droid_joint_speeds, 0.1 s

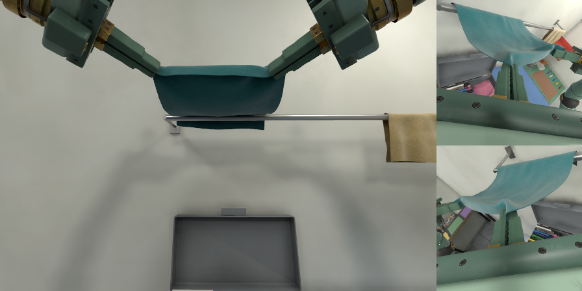R joints 158 28 -54 68 -110 93 2, 604 -99 536, 65 70 -30, 63 -71 -30, 2. L joints 161 32 -60 71 -102 90 4, 593 109 534, 64 -71 -29, -64 -71 30, 2. Torso joints 36. Base. Head 0 -6. Camera 317 0 379, 99 0 10, 0 -100 0

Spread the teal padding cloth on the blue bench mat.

[0.22, -0.01, 0.00, -0.03, 0.01, 0.18, 0.05, 1.00, 0.10, -0.08, 0.25, -0.04, -0.25, 0.36, 0.00, 1.00, 0.001, 0.000, 0.000, 0.00, 0.00, 0.00]
